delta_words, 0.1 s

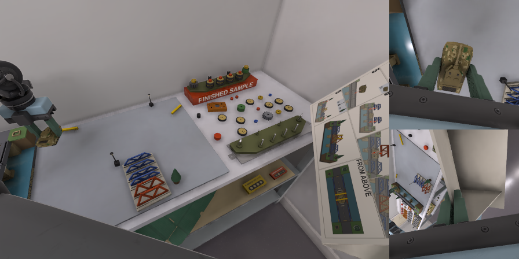R 461 149 231, -48 86 18, 81 51 -29, 3. L -469 425 394, 1 100 0, 98 -1 17, 45. Base. Head 15 46. Camera 1404, 0 72 69, 100 0 0

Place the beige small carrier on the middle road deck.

R left 1 up 1 tipaway 0 open 1 L left 1 tipaway 0 close 6 B500500552 E500500
